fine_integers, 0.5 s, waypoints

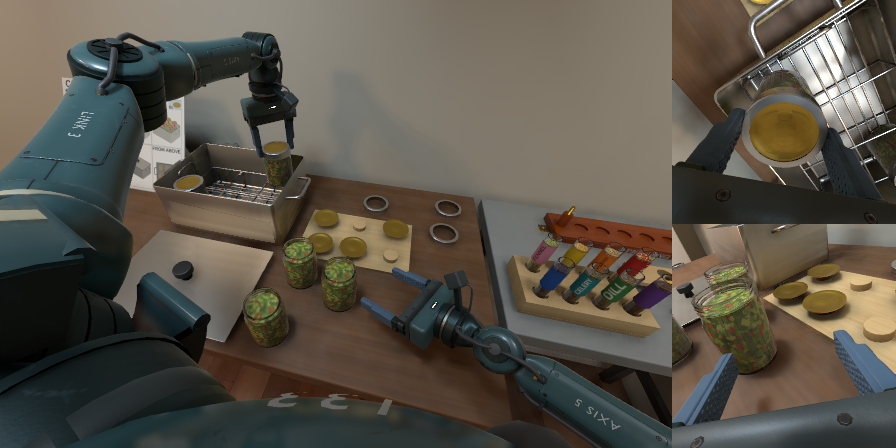R 412 142 55, 18 95 -26, 98 -19 -1, 88. L 551 524 182, 0 1 -100, -90 43 0, 70. Base. Head 33 43. Camera 99 46 519, 61 40 -68, 55 -83 0
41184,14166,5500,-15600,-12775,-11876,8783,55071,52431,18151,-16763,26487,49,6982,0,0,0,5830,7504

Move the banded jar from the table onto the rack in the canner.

41202,14119,5535,-15613,-12771,-11880,8783,55087,52487,11980,-16766,26484,51,6016,-10,37,1,5801,7504
